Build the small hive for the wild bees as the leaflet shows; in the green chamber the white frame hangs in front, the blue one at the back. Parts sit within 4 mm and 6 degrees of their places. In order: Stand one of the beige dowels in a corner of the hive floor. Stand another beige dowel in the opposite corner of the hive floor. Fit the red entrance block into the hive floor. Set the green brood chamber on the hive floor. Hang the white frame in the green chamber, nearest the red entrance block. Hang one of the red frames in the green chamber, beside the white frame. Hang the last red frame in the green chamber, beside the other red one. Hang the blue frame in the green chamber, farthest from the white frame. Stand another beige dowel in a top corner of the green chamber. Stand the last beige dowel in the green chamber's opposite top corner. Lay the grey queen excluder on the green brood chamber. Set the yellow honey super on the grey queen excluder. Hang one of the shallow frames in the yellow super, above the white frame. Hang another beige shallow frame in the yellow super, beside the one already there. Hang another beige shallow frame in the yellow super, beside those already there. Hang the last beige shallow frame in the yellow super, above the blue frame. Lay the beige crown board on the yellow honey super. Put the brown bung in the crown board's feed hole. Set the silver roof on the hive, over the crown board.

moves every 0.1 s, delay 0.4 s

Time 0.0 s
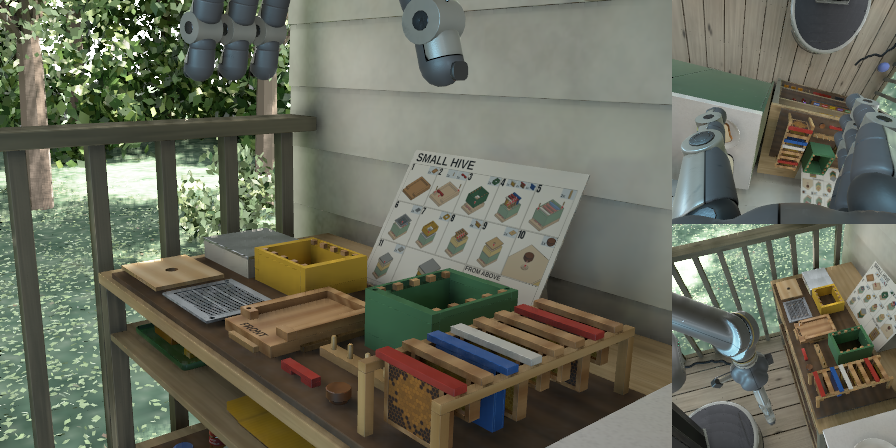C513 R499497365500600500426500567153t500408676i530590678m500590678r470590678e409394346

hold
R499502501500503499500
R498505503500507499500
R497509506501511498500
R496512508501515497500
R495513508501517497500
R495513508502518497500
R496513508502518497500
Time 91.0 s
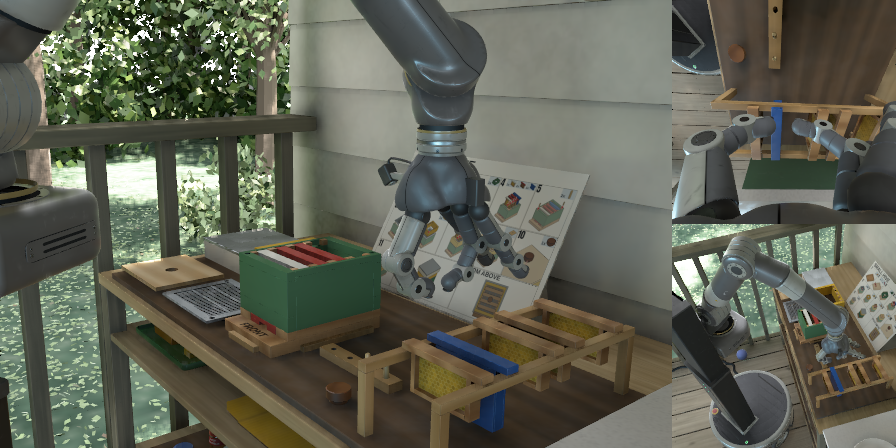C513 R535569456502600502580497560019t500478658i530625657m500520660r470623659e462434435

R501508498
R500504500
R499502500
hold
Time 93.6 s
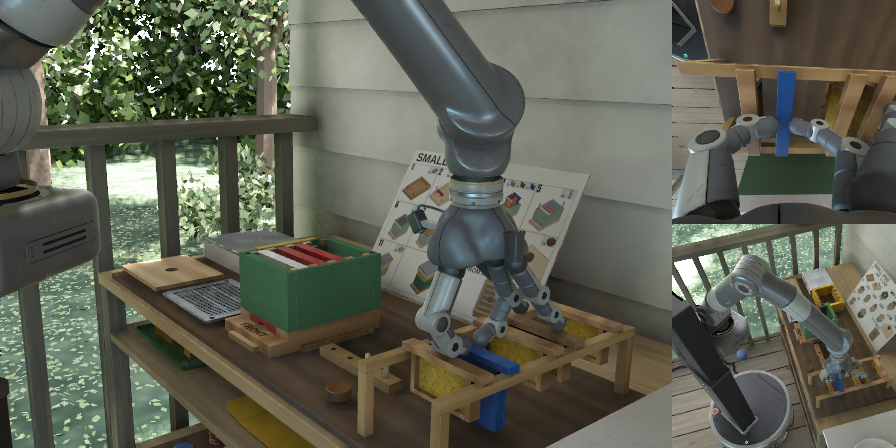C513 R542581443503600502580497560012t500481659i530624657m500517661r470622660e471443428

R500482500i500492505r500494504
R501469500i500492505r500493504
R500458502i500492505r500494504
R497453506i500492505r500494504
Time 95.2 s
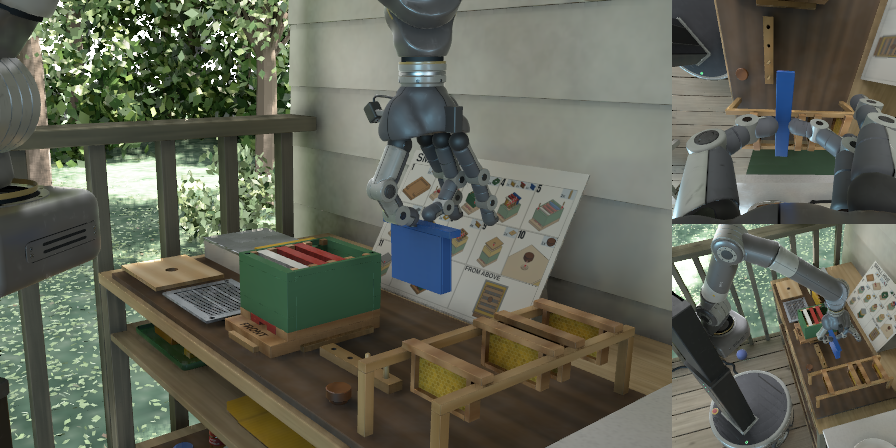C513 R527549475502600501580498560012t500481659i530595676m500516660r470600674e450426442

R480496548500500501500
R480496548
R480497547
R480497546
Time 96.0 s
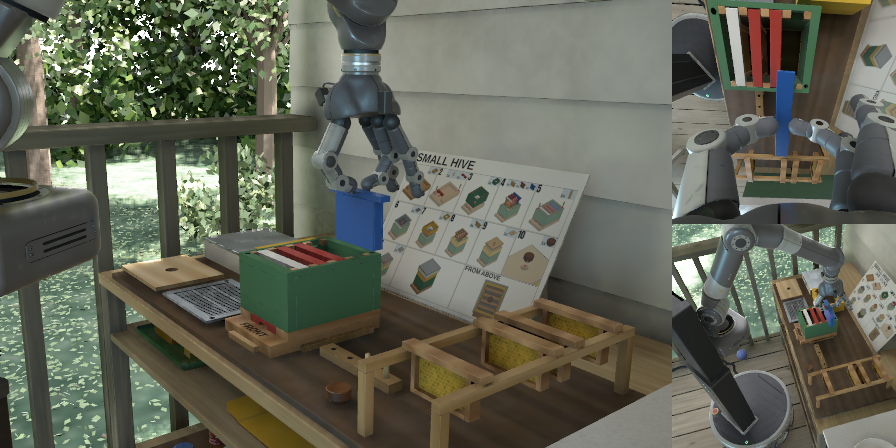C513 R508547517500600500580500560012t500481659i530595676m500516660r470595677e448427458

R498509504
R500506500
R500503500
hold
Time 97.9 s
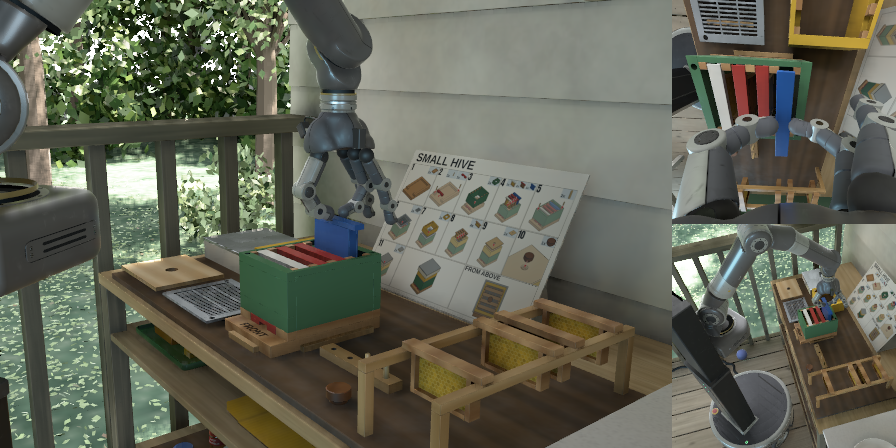C513 R501564533498600500580501560012t500481659i530595676m500516661r470595677e455434469

R500505500
hold
hold
hold
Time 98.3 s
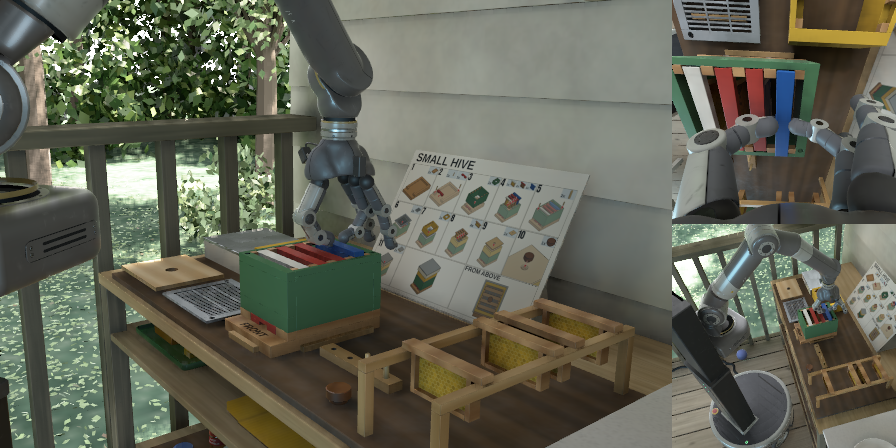C513 R501573533498600500580501560012t500481658i530595676m500516661r470595677e459439472

hold
Rt500504498m500494497
Rt500500501m500499500
Rt500498500m500502500
Rt500497500m500503500
Ri500507497m500504500r500507497
Ri500517491r500517491
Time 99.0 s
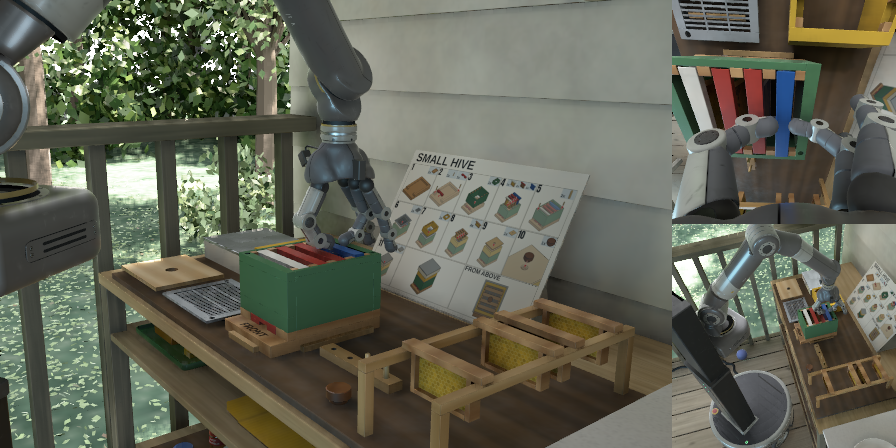C513 R501574533498600500580501560012t500481658i530595676m500516661r470595677e459439472

R500499500t500499499i500518489r500521487
R500494500t500500499i500515490r500518487
R500488499i500513490r500512491
R501481495i500511492r500509493e495491489
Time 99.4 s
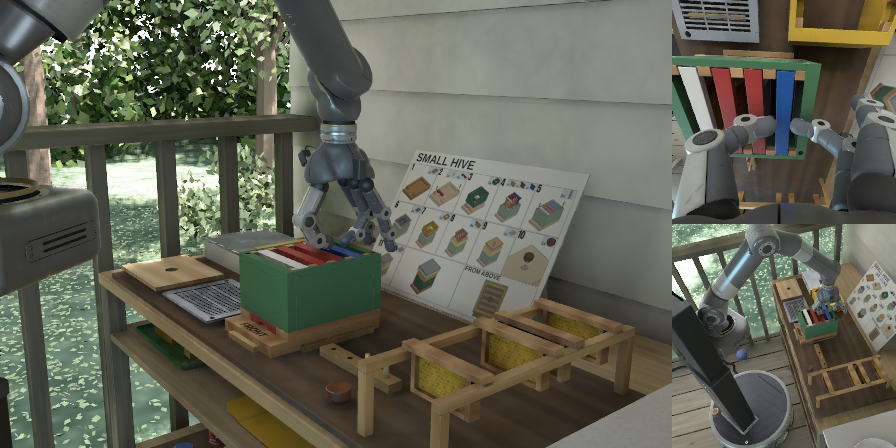C513 R501574533498600500580501560017t500478659i530596676m500518661r470596676e459439472

R501478489i500507494m500500499
R504485479500499499500r500502498
R506497469501500499500i500502498r500501499
R508508460501500499500i500504496r500501499
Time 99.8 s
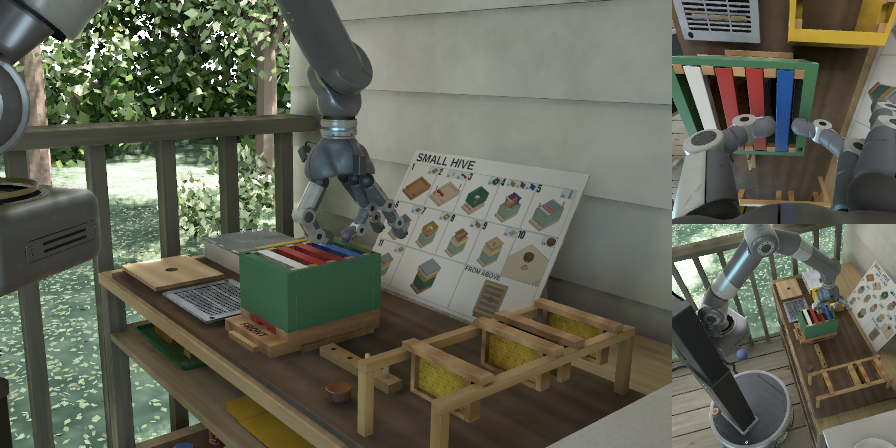C513 R501571533499600500580501559019t500478658i530617663m500520661r470619662e458438471

R509515454501500498500r500503497
R509518452501500498500
R509518451501500498500i500504496
R510517451501500498500
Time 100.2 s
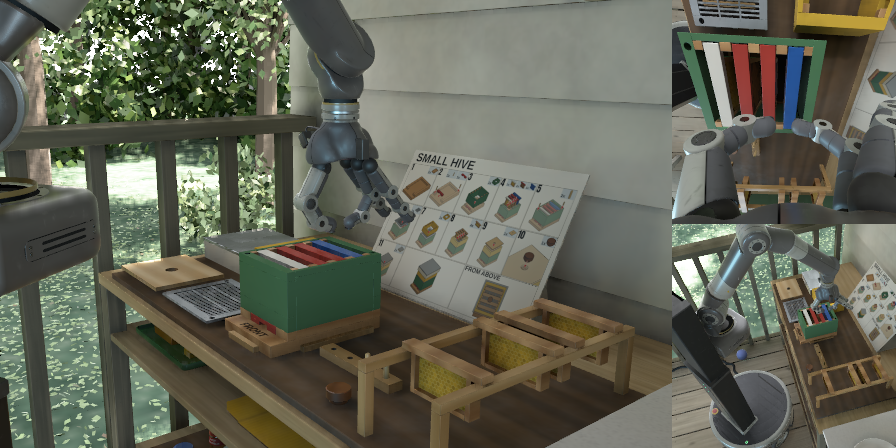C513 R503565524500600501580499560019t500478658i530621660m500520660r470622659e455433464

R510518452501500498500
R509522455501500498500
R507527459501500498500e514509480
R505531470
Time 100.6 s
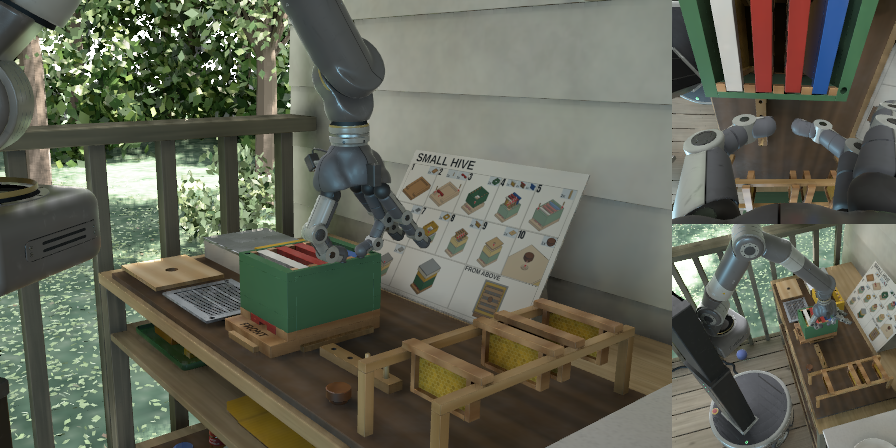C513 R507573503503600503580496560019t500478658i530622660m500520660r470622659e456431455

R504532481500500499500
R501525491500500499500
R500516497
R500509499
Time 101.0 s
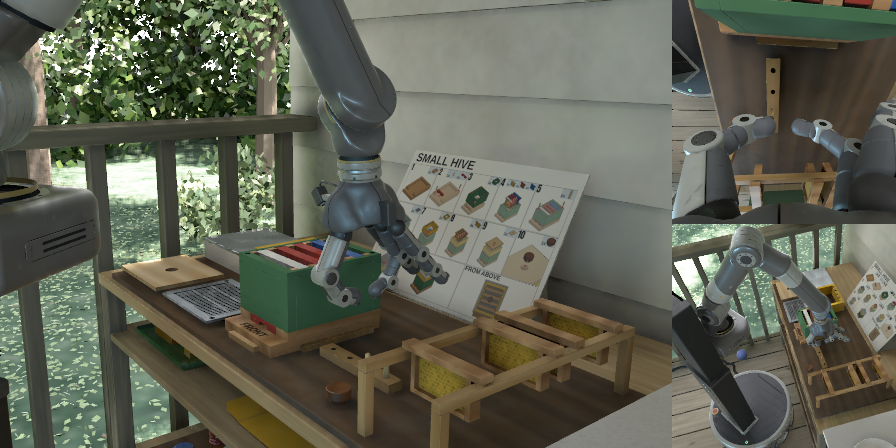C513 R512583483506600505580493560019t500478658i530622660m500520660r470622659e461434446

R500505500
hold
hold
hold
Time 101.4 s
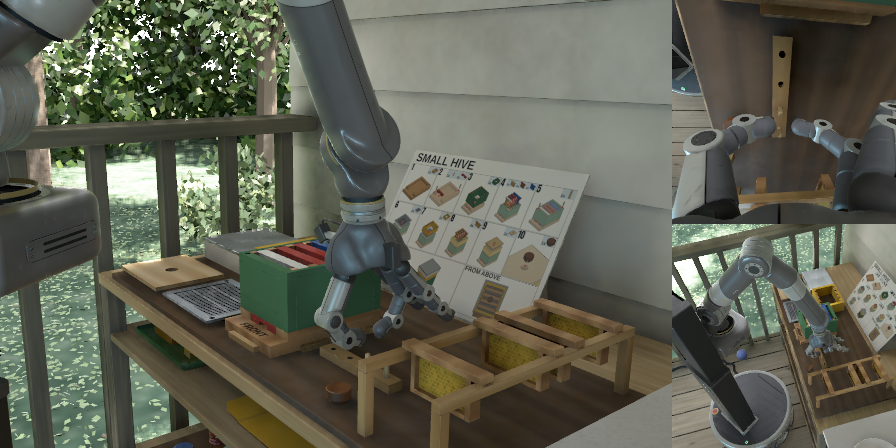C513 R513594478506600505579492560019t500478658i530622660m500520660r470622659e468439446

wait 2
R500505501
R499511501
R499514500
R500512500
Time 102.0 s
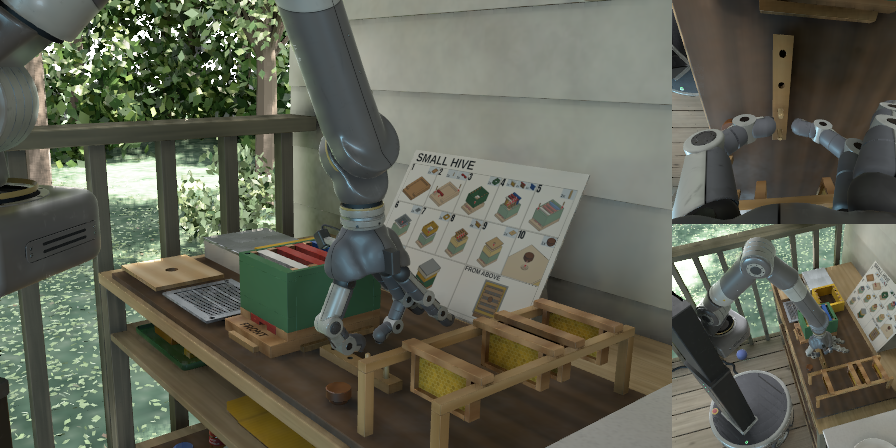C513 R513595478507600505580492560019t500478658i530622660m500520660r470622659e468440447

R500508500
R500504500
hold
R500500500
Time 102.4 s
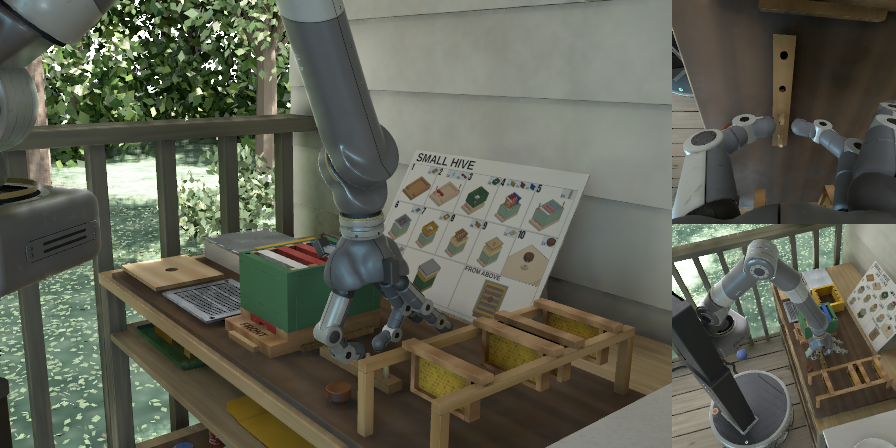C513 R513599478506600505579492560019t500478658i530622660m500520660r470622659e471443448

hold
hold
Rt500505500i500503497m500495500r500503498
hold
Rm500495500
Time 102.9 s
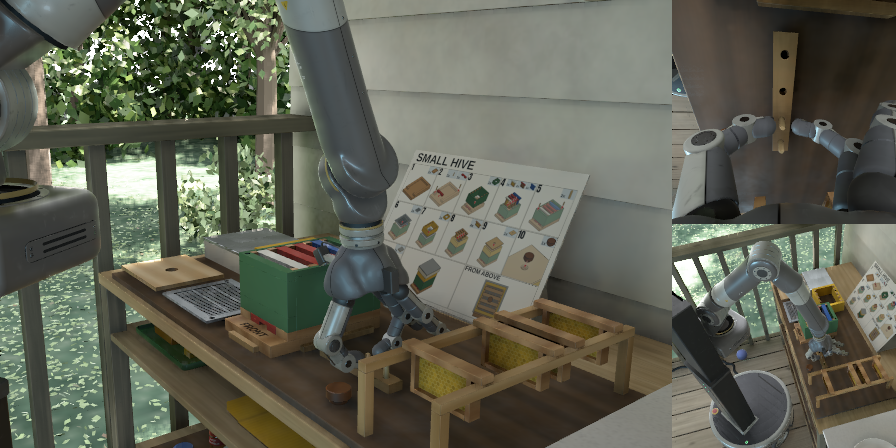C513 R513602478507600505580492560019t500478658i530622660m500520660r470622659e472444449

Rt500504500m500495500
Rm500495500
Rt500504500m500495500
Rt500500499m500499499
Rt500502498i500502499m500496497r500496503
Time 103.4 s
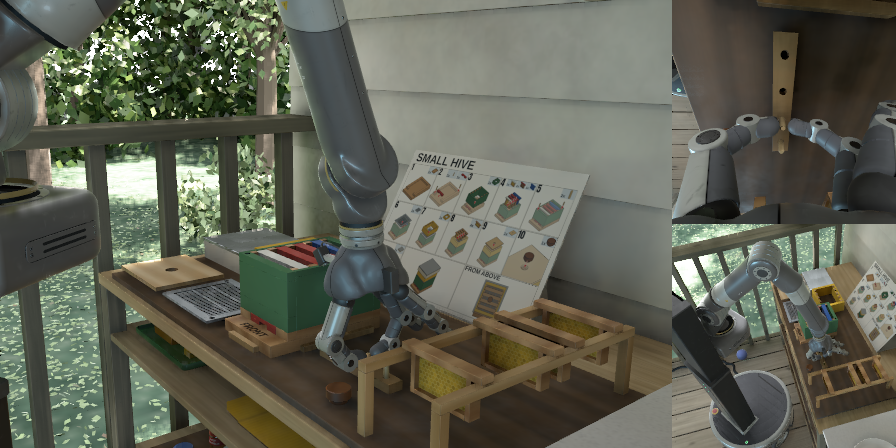C513 R513602478507600505580492560009t500482658i530621660m500515660r470624657e472444449

Rt500504497i500497502m500492495r500493506
Rt500505497i500493506r500492506
R500497500t500505497i500492506m500491496r500492506
R500491500i500492506r500492506
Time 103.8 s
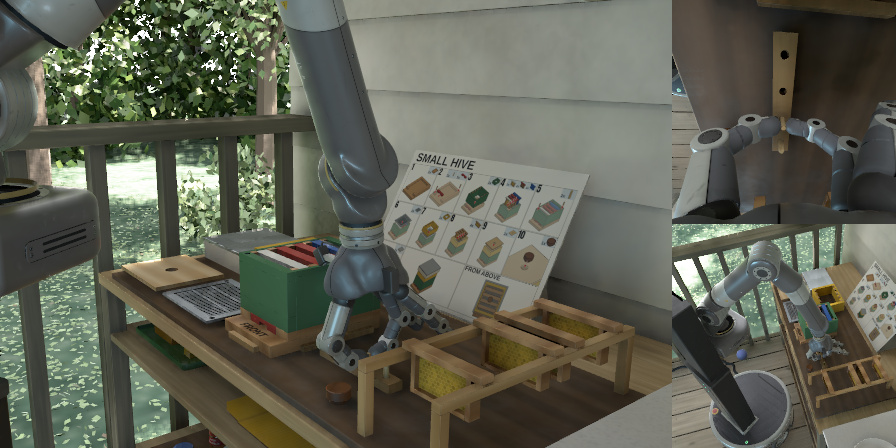C513 R513602478507600505580492560005t500484658i530621660m500512660r470624657e472444449

R500480501i500492505r500492505
R499468501500499500500t500505498i500492505r500492505
R495458504500498500500i500492505r500492505
R490453509500496500500i500492505r500492505
